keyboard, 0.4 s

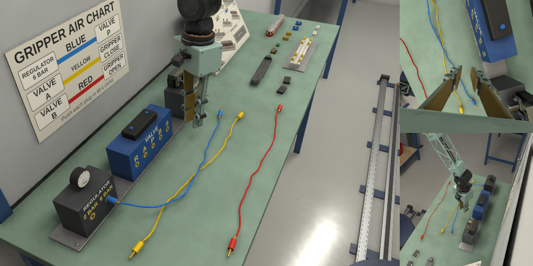R -18 649 855, -5 99 -9, -62 4 78, 30. Base. Camera 750, 0 64 77, 100 0 0

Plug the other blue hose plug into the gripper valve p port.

> d49 w82 k1 q17 j2
